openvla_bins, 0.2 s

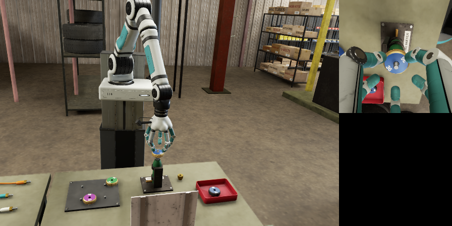R -47 148 1229, -7 94 35, 60 -24 76, 61, tips 0 -38 147, 36 -11 147, 22 32 146, -23 32 146, -36 -12 147. Base. Camera 786, 6 -93 -35

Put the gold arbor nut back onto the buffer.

143 115 131 129 107 120 105 128 128 128 128 128 128 128 127 128 129 127 128 128 128 128 128 128 128
